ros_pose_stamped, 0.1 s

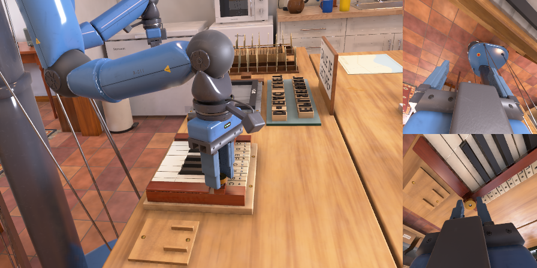R 364 -427 953, 0 0 -100, 76 65 0, 32. L 300 300 1010, 0 0 -100, 0 -100 0, 94. Base. Camera 267 -950 1294, 12 89 -43, 98 -17 -9
right_pose: {position: {x: 0.3643, y: -0.4266, z: 0.9532}, orientation: {x: 0.416, y: 0.909, z: 0.001, w: 0.001}}
right_gripper: {position: 0.0318}
left_pose: {position: {x: 0.3000, y: 0.2997, z: 1.0100}, orientation: {x: 1.000, y: -0.001, z: 0.001, w: 0.001}}
left_gripper: {position: 0.0940}
base: {forward: 0.0000, left: 0.0000, turn_left: 0.000}

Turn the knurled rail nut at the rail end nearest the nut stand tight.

right_pose: {position: {x: 0.3644, y: -0.4267, z: 0.9533}, orientation: {x: 0.417, y: 0.909, z: 0.001, w: 0.001}}
right_gripper: {position: 0.0188}
left_pose: {position: {x: 0.3000, y: 0.2998, z: 1.0099}, orientation: {x: 1.000, y: -0.001, z: 0.001, w: 0.001}}
base: {forward: 0.0001, left: 0.0002, turn_left: 0.000}
